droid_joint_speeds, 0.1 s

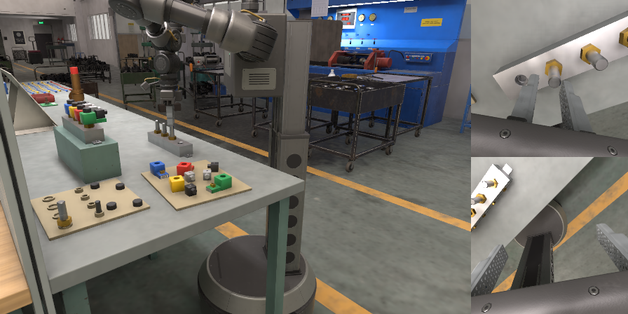R joints 127 34 -85 142 -79 38 -156, 334 -195 1163, 0 0 -100, 0 -100 0, 110. L joints 110 3 -114 130 -59 2 -152, 354 62 964, 0 0 -100, -9 -100 0, 27. Torso joints 761. Base. Camera 269 1306 1253, -12 -94 -33, -99 13 0

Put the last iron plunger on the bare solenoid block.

[0.01, 0.01, 0.01, 0.02, 0.01, 0.01, 0.02, 0.00, 0.00, 0.55, -0.16, 0.27, -0.06, -0.13, 0.37, 0.75, 0.000, 0.000, 0.000, 0.00]
